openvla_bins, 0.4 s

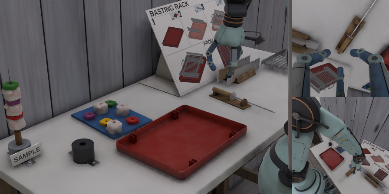R 251 -90 1442, -7 87 48, -76 27 -59, 54, tips 0 -35 147, 30 17 147, -30 17 147. Base. Camera 618, -1 -91 -41

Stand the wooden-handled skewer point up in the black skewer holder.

129 131 129 128 128 128 92 128 130 128 126 126 128 130 127 128 128 128 128
